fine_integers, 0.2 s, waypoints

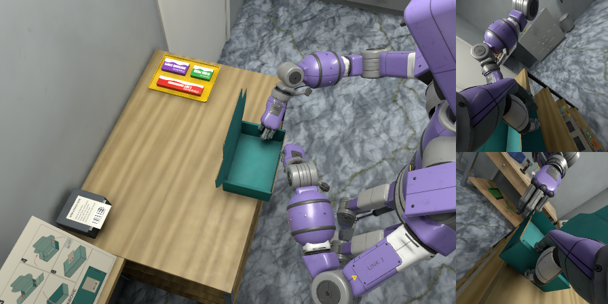R 461 -112 898, 25 9 -96, 1 100 9, 10, tips 15 34 123, 22 57 124, 6 61 125, -10 44 55. L 363 3 920, 25 -6 -97, -9 99 -9, 17, tips 15 -31 124, 24 -62 125, 6 -63 125, -10 -40 66. Base. Camera 379 555 1994, 15 -45 -88, -96 -29 -2
46113,-11158,89750,275,28830,1320,1022,1511,3373,12330,2242,5724,12377,645,6066,12518,-989,4364,5463,36290,259,92046,-1515,28895,-1066,1698,1507,-3056,12436,2423,-6217,12483,601,-6290,12530,-987,-3976,6587,0,0,0

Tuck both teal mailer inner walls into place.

45941,-11298,88952,186,28905,1213,928,1509,3490,12294,2240,5707,12442,643,6074,12515,-1032,4353,5570,36708,-1897,92046,-1543,28870,-1108,1742,1508,-3067,12436,2427,-6223,12482,603,-6281,12533,-981,-3962,6539,-33,-27,8
